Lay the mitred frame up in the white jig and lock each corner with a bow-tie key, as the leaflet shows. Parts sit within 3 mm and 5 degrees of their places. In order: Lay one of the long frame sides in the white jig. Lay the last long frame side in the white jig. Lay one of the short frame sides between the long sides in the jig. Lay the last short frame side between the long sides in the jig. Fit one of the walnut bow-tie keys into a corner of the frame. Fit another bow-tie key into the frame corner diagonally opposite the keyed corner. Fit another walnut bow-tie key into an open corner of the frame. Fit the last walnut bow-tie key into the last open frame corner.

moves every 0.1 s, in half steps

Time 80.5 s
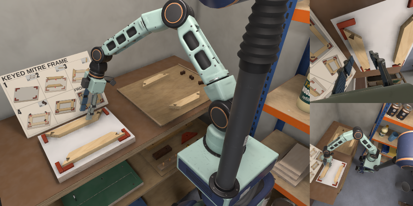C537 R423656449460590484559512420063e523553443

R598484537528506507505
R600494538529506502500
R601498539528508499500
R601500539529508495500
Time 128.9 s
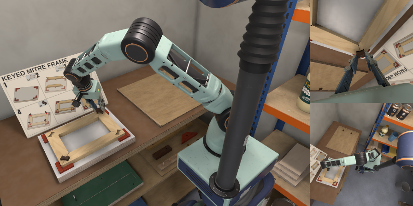C537 R431658458503591540401498511028e496554390

R500510500
R500508500
R502506501
R502506501
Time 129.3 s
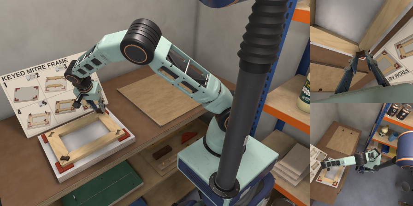C537 R431660458503591540401498511028e496554390

R500506500
R500508500
R500510500
R500510500
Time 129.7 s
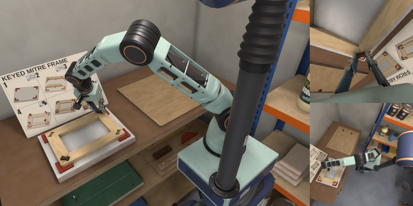C537 R431662458503591540401498511028e495555391

R500510500
hold
R500506500
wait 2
R500500500
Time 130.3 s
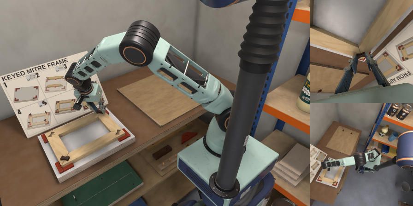C537 R431662458503591540401499511028e495556391

hold
hold
hold
R500502500500500500516
hold
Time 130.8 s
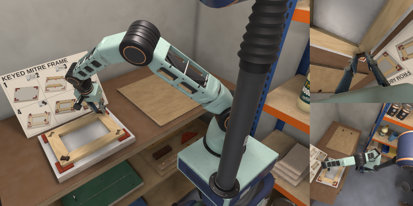C537 R431662458503591540401498511028e495555391

hold
R500502500
R502496501
R506480502
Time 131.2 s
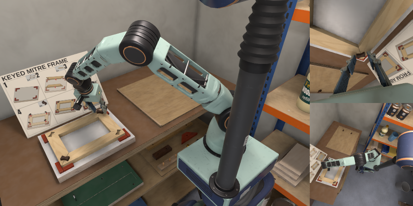C537 R431662458503591540401499511045e495555391

R519464512500498500503
R549464528498496499500
R577472548498494499505
R594482556500492500500
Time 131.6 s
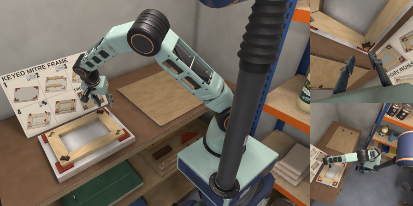C537 R441655464502592540400499508050e503548393

R598492557500490500500
R598498557500490500500
R597500558500492500504
R597500558500492497500
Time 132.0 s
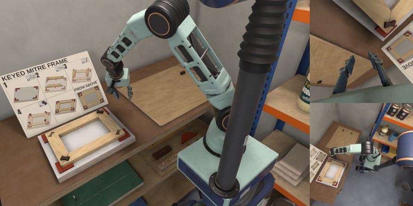C537 R462654477499591540400498501054e514539399

R597500558500492497500
R598500557500492500503
R598500557500492500505
R598500557500490500500
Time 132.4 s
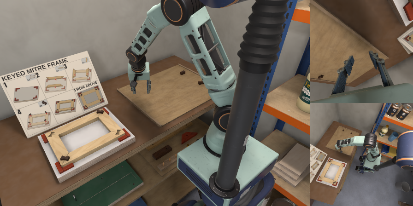C537 R483654489496591540400498494059e525534406

R597500558498490499500
R597500558500492497500
R597500558501492498500
R595500557500492500500
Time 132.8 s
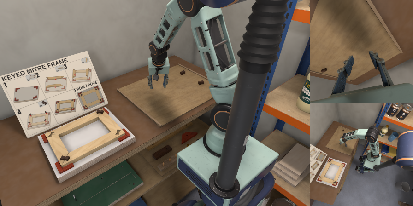C537 R505654502494592540401499487059e536532415

R598500557500492500500
R595502557500490500500
R597500558500490500500
R598500557500492500500
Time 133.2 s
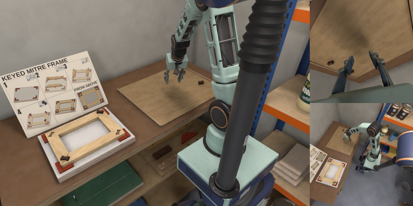C537 R526654515491592539402499480059e548532424

R599500558500492500500
R599502558501490498500
R598504557501490498500
R598510557500492500500
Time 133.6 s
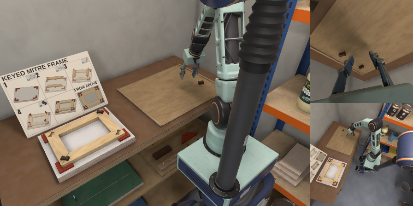C537 R547655527489592539404500474059e560534433

R592516555500492500500
R580528548500492500500
R564534538501494498500
R538532523
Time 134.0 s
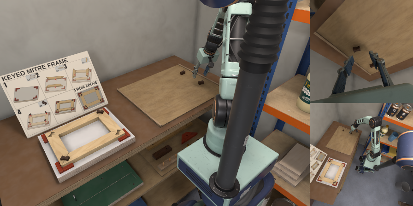C537 R565660537487592537405500468059e571541443

R514524508
R503514502
R503508500500500500500
R503504500
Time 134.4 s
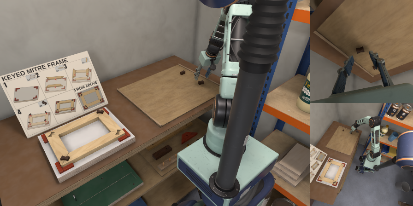C537 R567664539487592538405500468059e573543445

hold
hold
hold
hold
R499512502
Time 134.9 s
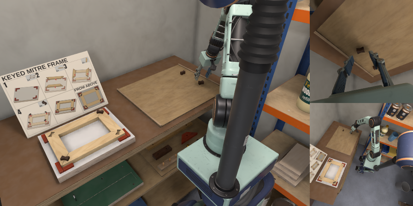C537 R567664539487592538405500468059e573543445

R497524500500500500493
R498528499
R500522500500500500483
R500514500
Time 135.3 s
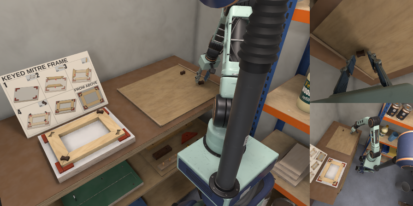C537 R567669539487592537405500468046e573545448

R500510500
hold
R500502500
hold
R500500500500500500481
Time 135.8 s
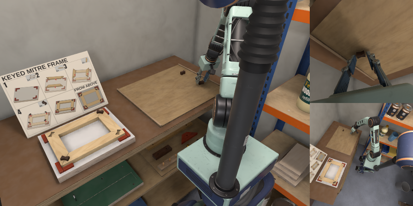C537 R567671539487592537405500468040e574546449

hold
hold
hold
hold
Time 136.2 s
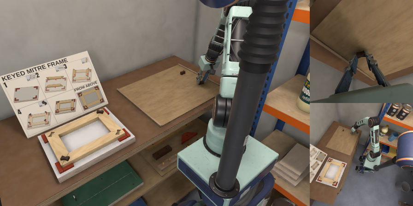C537 R567671539487592537405500468029e574546449

hold
R500500500500500500490
hold
hold
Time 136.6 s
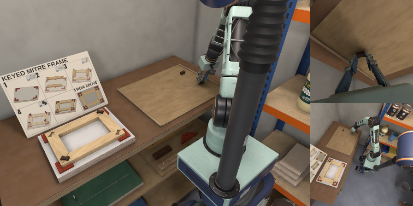C537 R567671539487592537405500468028e574546449

hold
hold
R500478500
R496456499
R480434490500496500500
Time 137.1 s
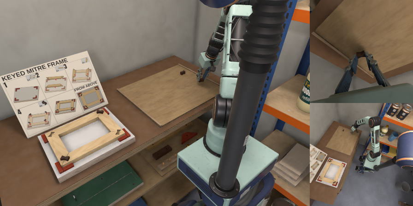C537 R566664538487592538405500468028e573543446

R458428479500490500500
R435438466500484500500
R417456457500478500500
R407476453500476500500
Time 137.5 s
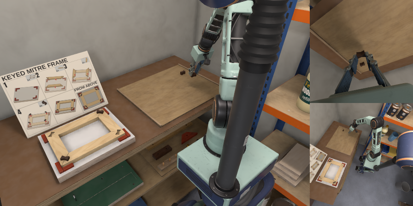C537 R551652531483591536410501455028e568536436

R406488449499476502500
R405496446499476502500
R408498443497476500500
R409500441498476499500
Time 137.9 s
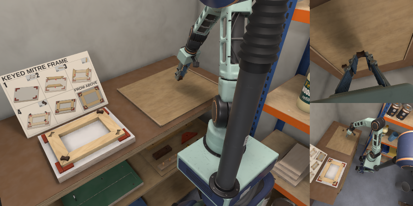C537 R533651520477592533418500442028e563533430

R411500438500476500500
R415500433499476502500
R418500430499476502500
R420500427499476502500
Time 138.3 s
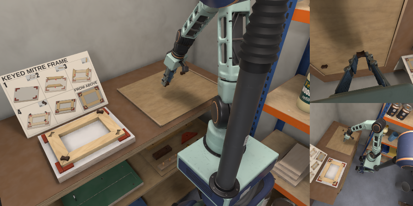C537 R512651504471592528432500427028e560530424

R423500424500476500500
R425500421500478500500
R429500419499478502500
R432498416497478500500
